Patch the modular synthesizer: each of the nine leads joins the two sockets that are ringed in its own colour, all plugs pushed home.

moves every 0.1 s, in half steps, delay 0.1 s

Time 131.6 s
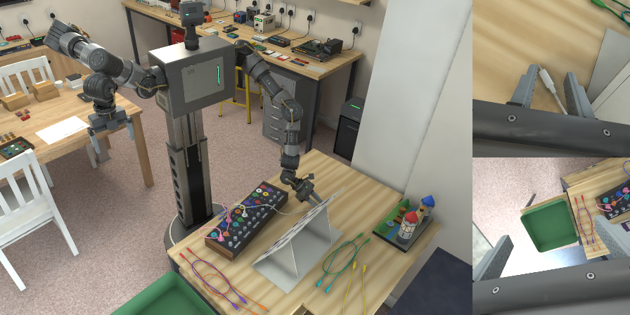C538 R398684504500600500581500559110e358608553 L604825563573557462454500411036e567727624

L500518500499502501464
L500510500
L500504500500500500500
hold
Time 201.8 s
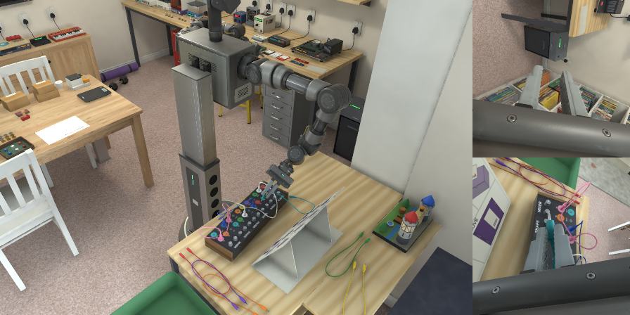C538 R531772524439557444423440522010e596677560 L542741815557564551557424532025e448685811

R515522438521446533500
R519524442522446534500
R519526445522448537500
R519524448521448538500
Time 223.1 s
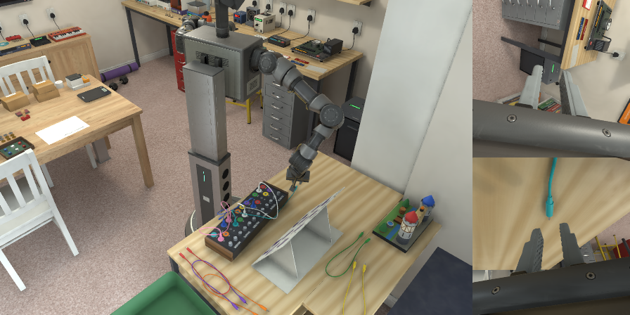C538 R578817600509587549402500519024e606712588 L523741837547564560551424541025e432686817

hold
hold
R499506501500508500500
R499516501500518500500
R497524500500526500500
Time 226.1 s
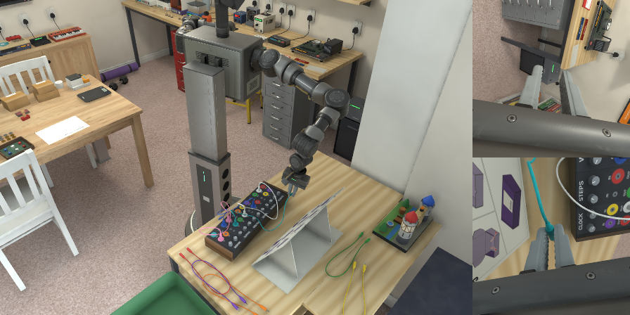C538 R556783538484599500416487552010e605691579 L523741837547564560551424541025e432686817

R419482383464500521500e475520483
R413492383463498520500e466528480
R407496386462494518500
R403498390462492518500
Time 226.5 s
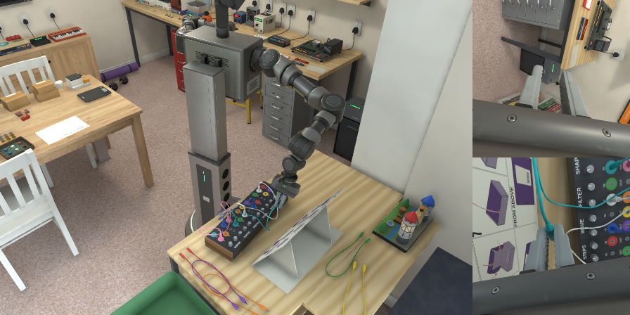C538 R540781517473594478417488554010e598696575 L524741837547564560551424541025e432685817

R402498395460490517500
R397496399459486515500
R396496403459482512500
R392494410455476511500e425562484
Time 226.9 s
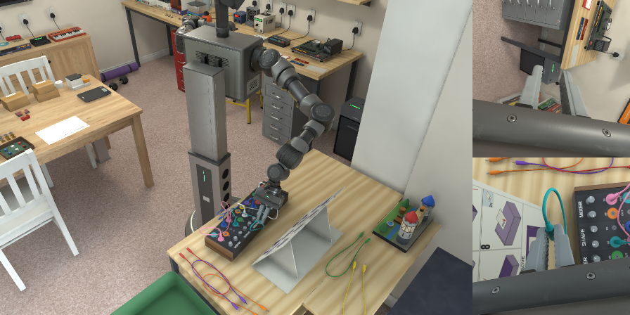C538 R517780493467578447412495547010e586705570 L524741837547564560551424541025e432686817

R390494423453468510500e417570490
R396496460453456507500
R408496506459448504500
R429502565469446503500
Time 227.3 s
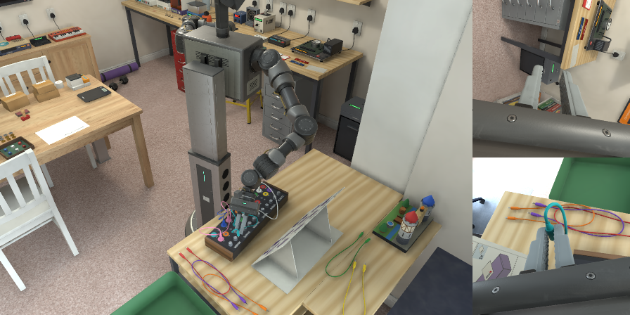C538 R498778485482558421403501523010e569718569 L523741837547564560551424541025e432686817

R448514604479448501500
R453532617489456500500
R446548607496464499500
R434566576499478499500
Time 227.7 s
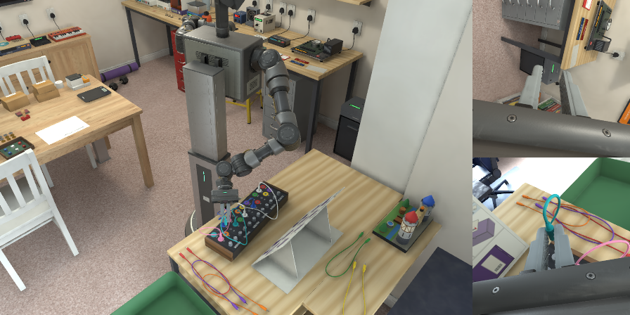C538 R487783507508550414400501491010e552727570 L524741838547564560551424541025e432686817

R435578545500490500500
R449576522
R470566513
R489552506
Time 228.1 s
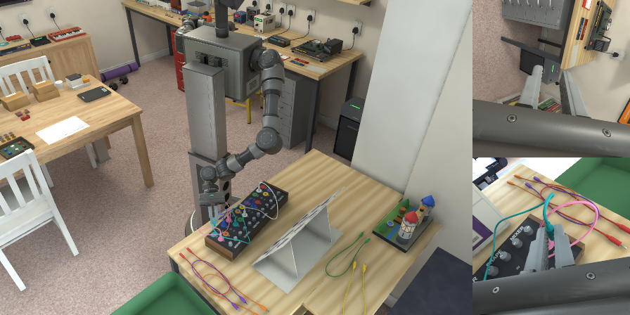C538 R476800513512550414401501487010e536734575 L523741837547564560551424541025e432686817

R497538503
R499520501
hold
R500500500
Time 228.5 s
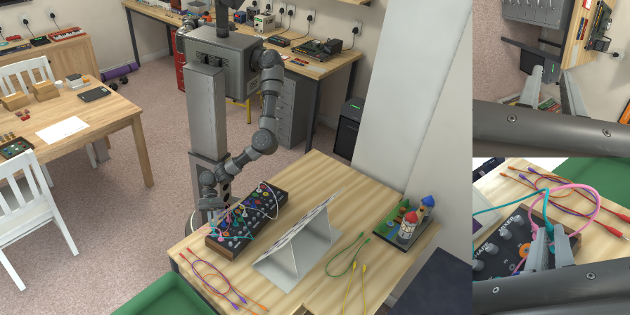C538 R476804513512550414401501487010e533736577 L523741837547564560551424541025e432686817

hold
hold
hold
R497500506
R491500511
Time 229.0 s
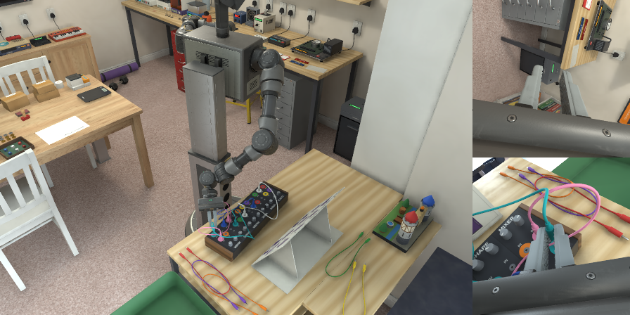C538 R476803513512550414401501487010e533736577 L524741837547564560551424541025e432686817

R489500514
R491502511499500501500
R496508507
R500512503
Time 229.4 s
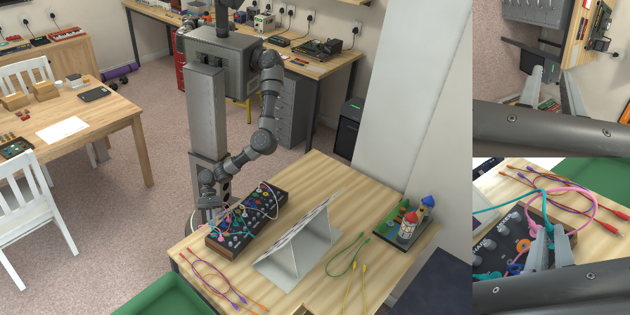C538 R474804516512549414401501487010e532737578 L523741837547564560551424541025e432686817

R500516500
R501514499e494512511
R506508492
R511502483
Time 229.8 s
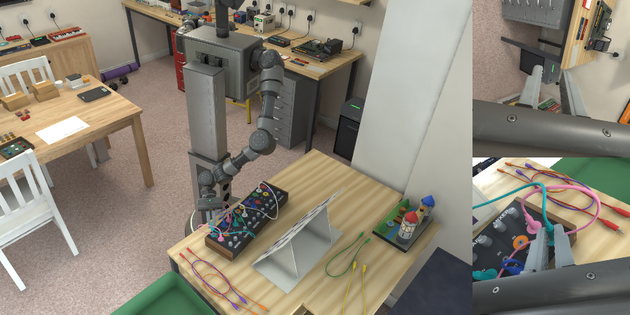C538 R474807516512550414401500487010e531739580 L523741837547564560551424541025e432686817

R519498473
R521500470
R519500473
R511500483
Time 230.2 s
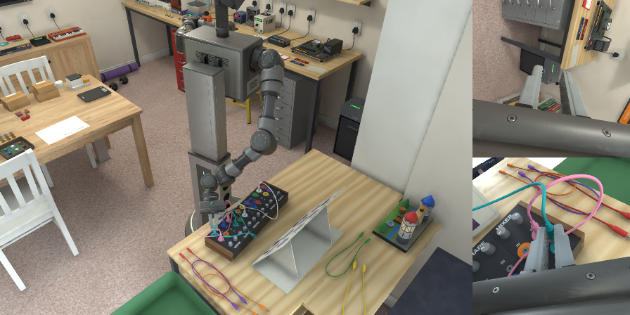C538 R478807510512549414401500487010e533738579 L523741837547564560551424541025e432686817

R500500500
R489500517
R481500524
R484498521
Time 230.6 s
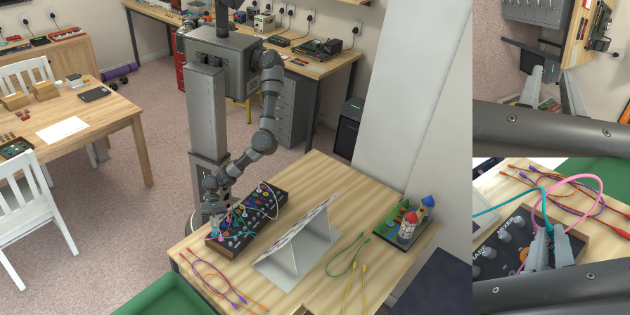C538 R477807511511549414401500487010e532738579 L523741837547564560551424541025e432686817

R490500513
hold
R500504500
R503508500
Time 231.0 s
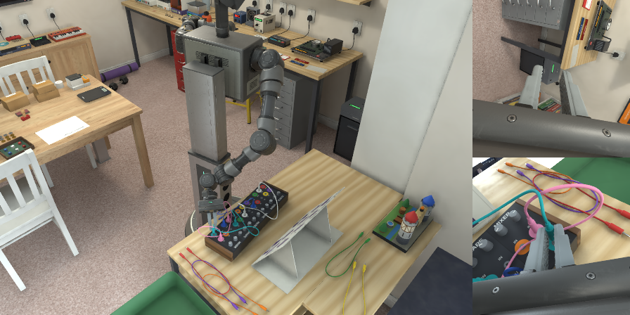C538 R476807513512549414401500487010e531738579 L523741837547564560551424541025e432686817

R500510500
R500510500
hold
hold
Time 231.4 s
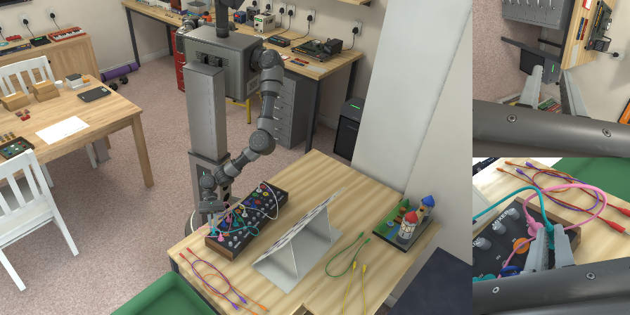C538 R476808513512549414401500487010e531739580 L523741837547564560551424541025e432686817

hold
R500512500
R500518500
R501522501501500499500
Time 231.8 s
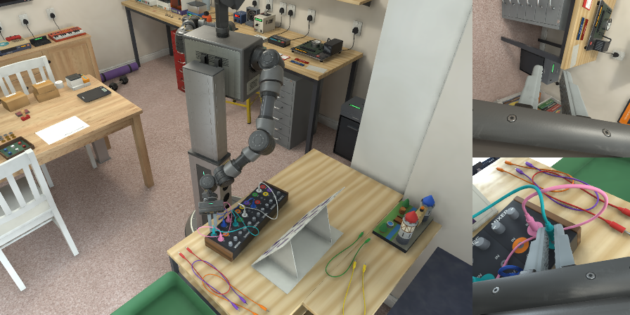C538 R476810513512549413401500487010e530740581 L524741838547564560551424541025e432686817

R501522501
R500526500
R500528500
hold
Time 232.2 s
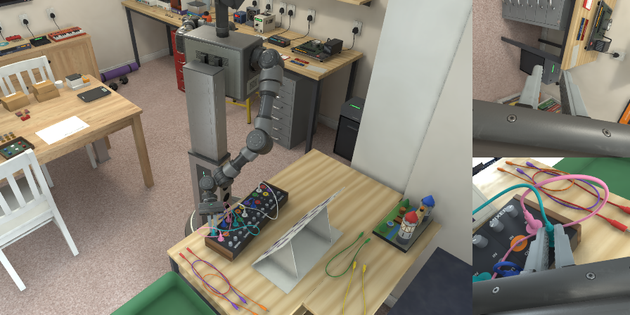C538 R476811513512547413401500486010e527740582 L523741838547565560551424542025e432686817

R501518501
R501510501
R501504501
R501502501
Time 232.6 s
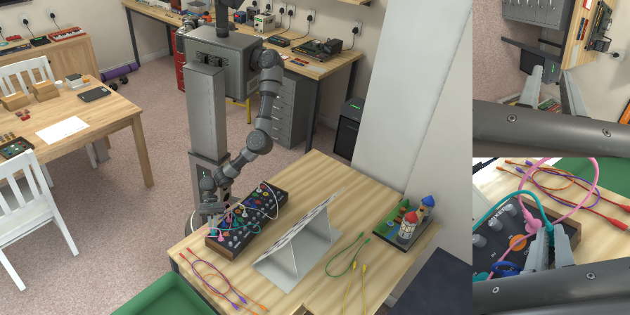C538 R476811513512548413401501487010e528740581 L523741837547564560551424541025e432686817

hold
hold
hold
R501502501501500499515
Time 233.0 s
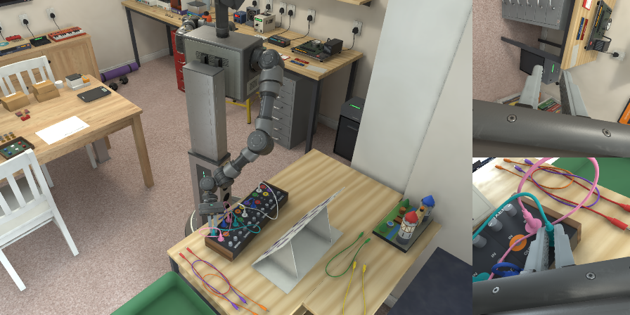C538 R476811513512549413401500487010e529740581 L523741837547564560551424541025e432686817

hold
hold
hold
hold
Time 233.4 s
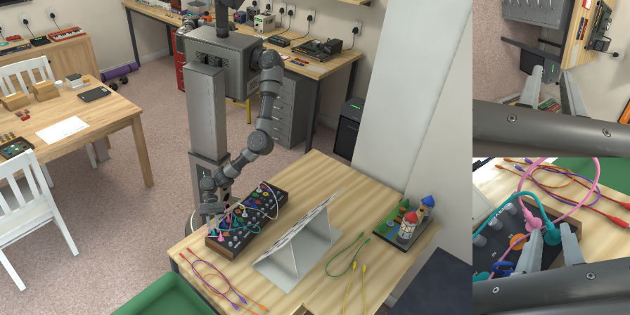C538 R476811513512549414401501487025e529740581 L523741837547564560551424541025e432686817

hold
R497494511
R497486523
R496478535
R493472547
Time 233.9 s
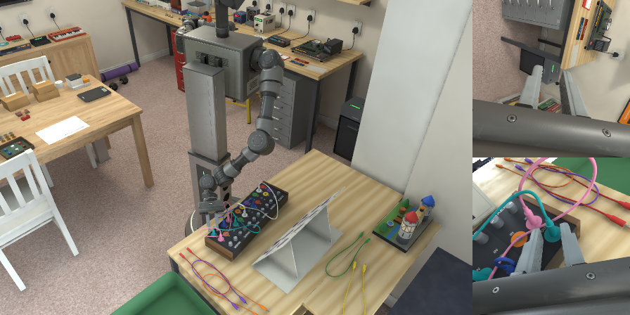C538 R475809516512549414401501487025e531739580 L523741837547564560551424541025e432686817

R493468555
R493464555
R493456549
R495446541
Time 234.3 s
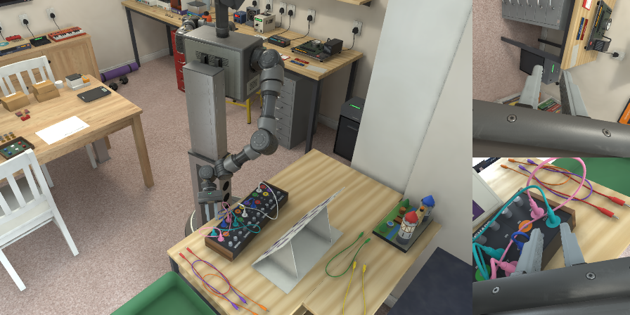C538 R474802528512549414401501487025e533735576 L523741837547564560551424541025e432686817

R496432527
R497422514
R499424504
R500438500
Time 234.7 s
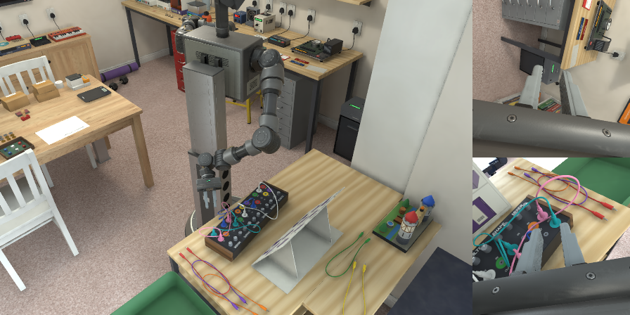C538 R473788533512549414401501487025e536728570 L523741837547564560551424541025e432686817

R501456499
R500470500
R499484499
hold
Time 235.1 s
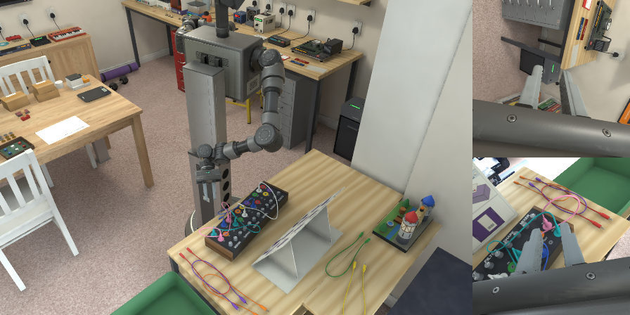C538 R473779533512549414401501487025e537725569 L523741837547564560551424541025e432686817

hold
hold
B500500496
B500500484
B500500466
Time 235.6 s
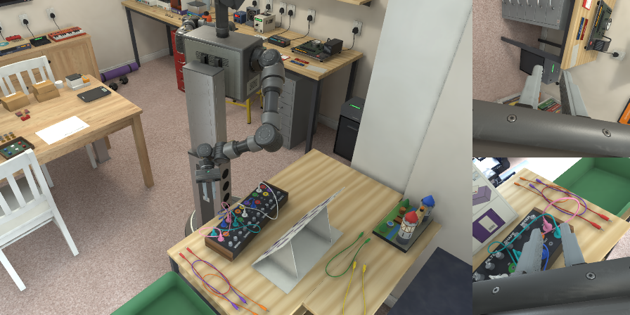C538 R472779533511549414401501488025e535725567 L525741837547564560551424541025e434686818

R499500499 L504500499 B500500451
R499500499 B500500441
R500500500 L504500499 B500500435
B500500435
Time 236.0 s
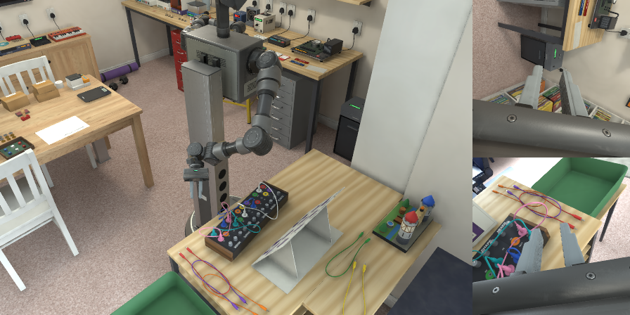C538 R450779536498549413400501503025e516725560 L550741828556564552557424533025e460686823

R499500501 B500500441
B499500451
R500500500 B499500464
B499500481
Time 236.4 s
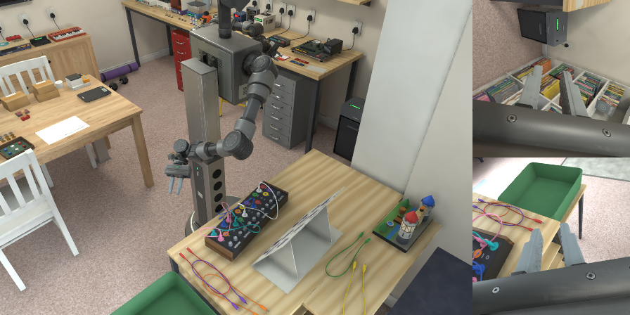C538 R428779543483549415402501520025e499725556 L576741814564565542561424523025e484686824

R501500499 L497500500 B501500495
L497500503 B504500501
B504500501
hold
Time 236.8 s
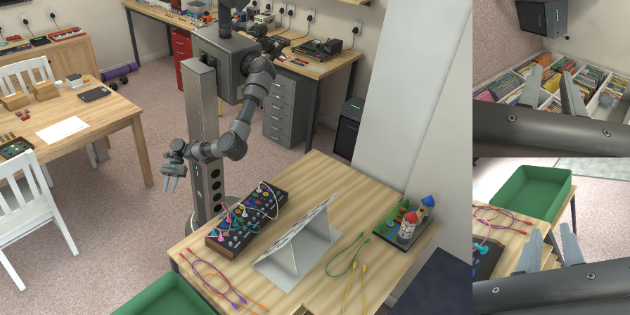C538 R426779544482549415402501522025e499725556 L579741812565564540562424521025e486686825

L500500500 B501500501
B502500501
B503500500
B503500500
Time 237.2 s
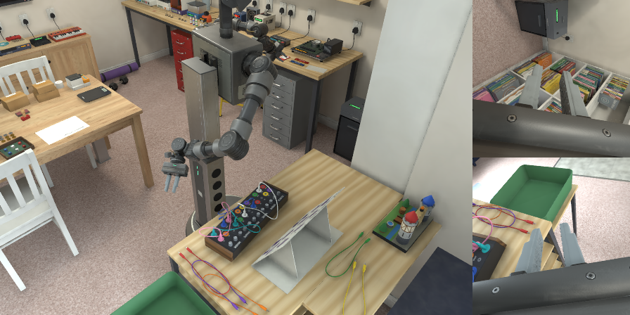C538 R427779545482549415402501522025e499725556 L579741813565564541562424521025e486686826

B504500500
B505500500
B506500500
B507500501
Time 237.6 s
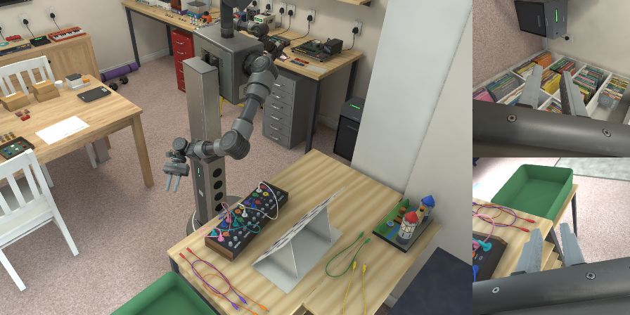C538 R428779546482549415402501522025e501725557 L581741814565564540562424521025e488686827

B508500501
B508500501
B509500500
B510500500
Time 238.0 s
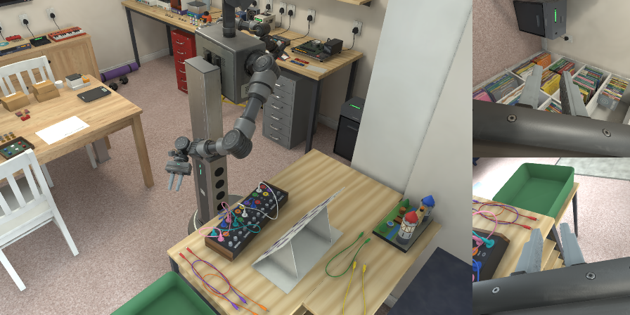C538 R431779548482549415402501522025e504725560 L584741816565564541562424521025e491686829

B510500500
B510500501
B510500500
B510500500
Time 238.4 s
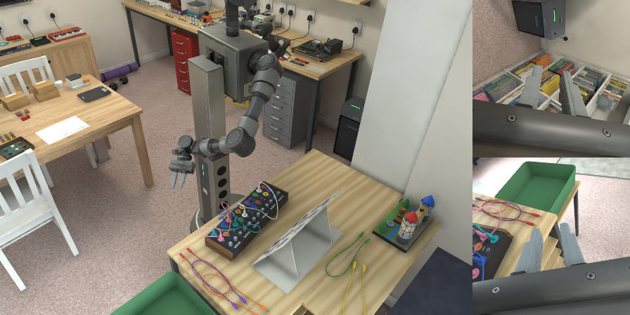C538 R435779551482549415402501522025e508725562 L588741819565564540562424521025e495686831

B510500500
B511500500
B511500500
B511500500
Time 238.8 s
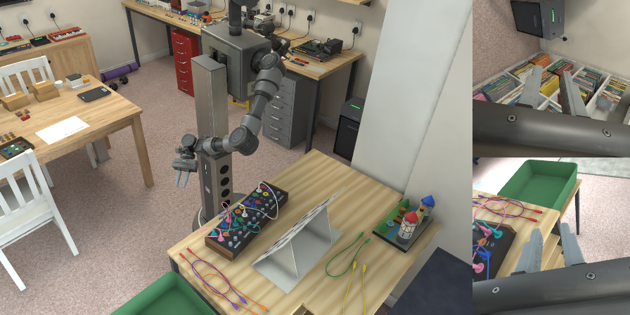C538 R438779553482549415402501522025e511725565 L591741821565564540562424521025e498686834

B510500500
B510500500
B510500500
B509500500
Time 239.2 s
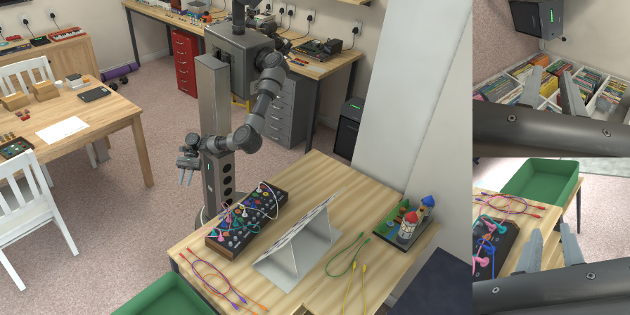C538 R443779556482549415402501522025e515725568 L595741824565564540562424521025e502686837

B508500500
B508500500
B508500500
B507500500
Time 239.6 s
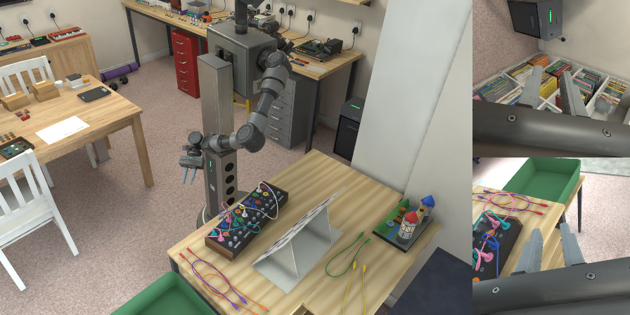C538 R445779558482549415402501522025e518725570 L598741826565564540562424521025e505686839

B506500500
B505500500
B504500499
B504500499
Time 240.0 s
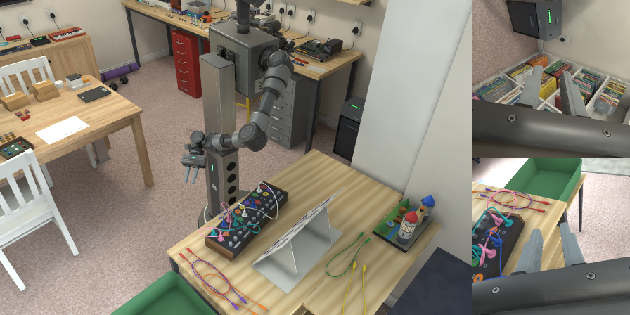C538 R448779560482549415402501522025e520725571 L600741828565564541562424521025e507686840

hold
B502500500
hold
hold
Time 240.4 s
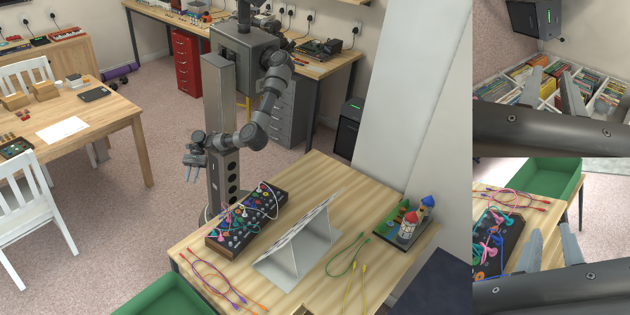C538 R448779560482549415402501522025e521725572 L601741828565564540562424521025e507686841

hold
hold
hold
hold
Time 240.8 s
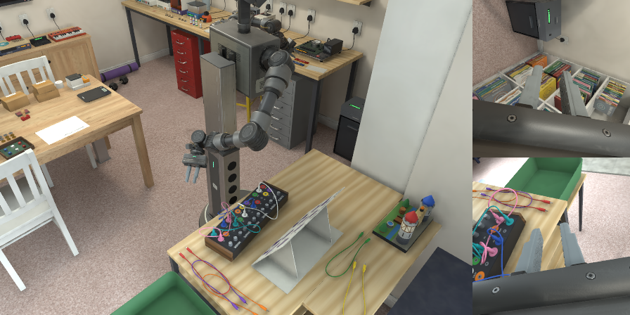C538 R448779560482549415402501522025e521725572 L601741828565564540562424521025e507686841

hold
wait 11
R500486500
R500472500
R500452500
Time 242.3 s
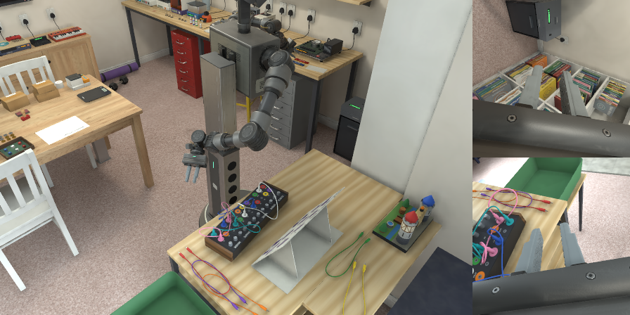C538 R448777560482549415402501522025e521724571 L601741828565564540562424521025e507686841

R500440500
R499432499
R500438500
R500454500
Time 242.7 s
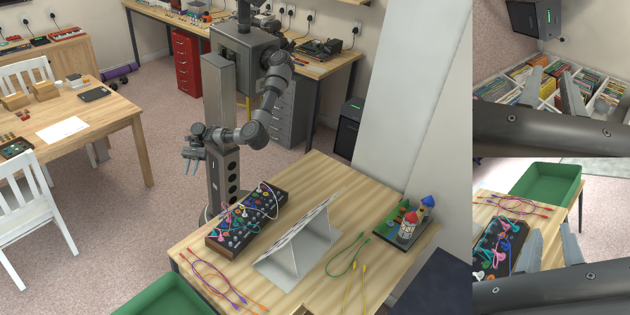C538 R448763560481549415402501522025e522719568 L601741828565564540562424521025e507686841

R500468500
R499484499
hold
R500500500
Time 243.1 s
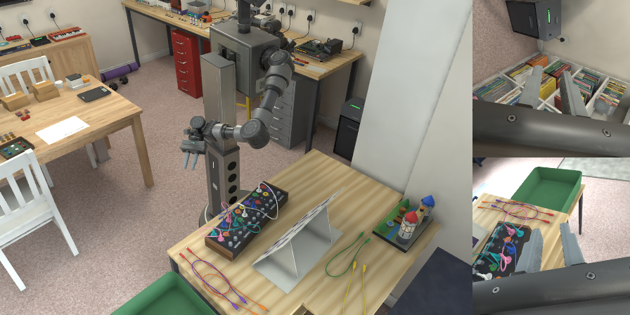C538 R448759560482549415402501522025e522718567 L601741828565564540562424521025e507686841

hold
hold
R516500493e520506494
R533498485e541506488
R555498474e562498478
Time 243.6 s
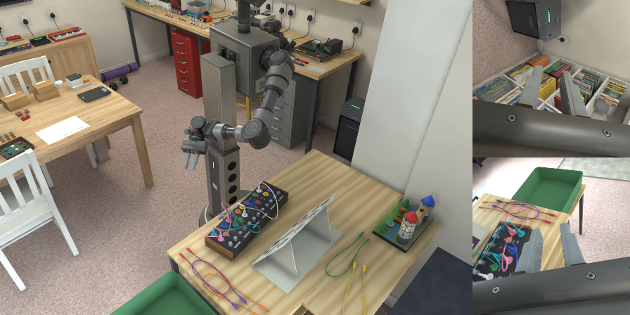C538 R451759559482549415402501522025e526719566 L601741829565564540562424521025e507686841

R575494465500502500500e582492472
R599496455501502499500
R614492447503504500500
R621492443504506499500
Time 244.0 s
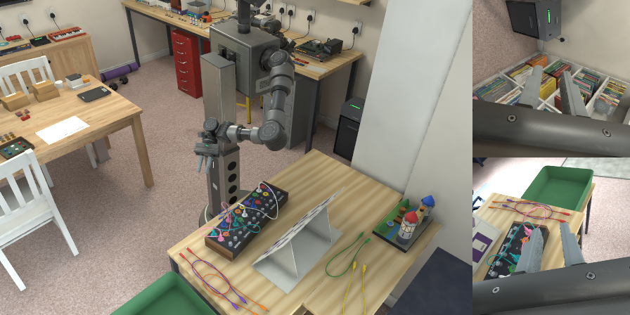C538 R470758550480550416403501524025e547714559 L601741828565564540562424521025e507686841

R622492444504506499500
R622494444504506499500
R613494450
R579494464501504499500
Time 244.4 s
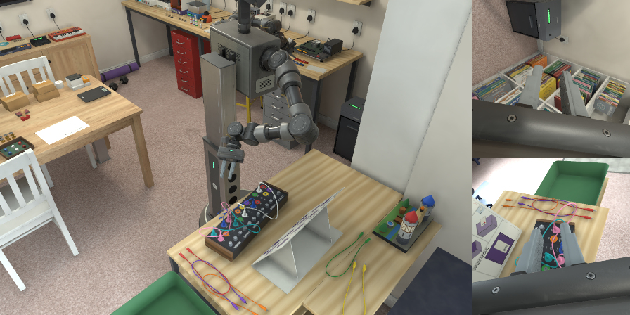C538 R496756539477553418404501528025e577703557 L601741828565564541562424521025e507686841

R538496482
R517498492
R513498493
R513500493
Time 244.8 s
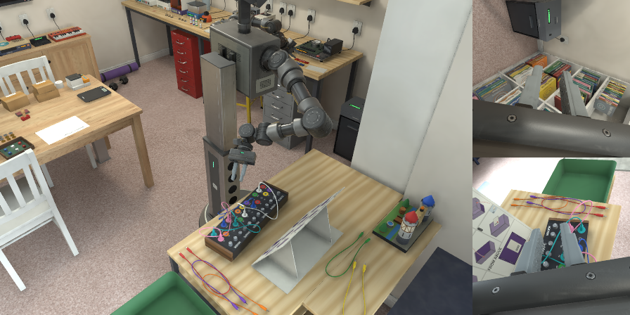C538 R502756536476553419404501529025e584699558 L601741828565564540562424521025e508686841

R517500492
R518500493500502500500
R516500493
R516498493
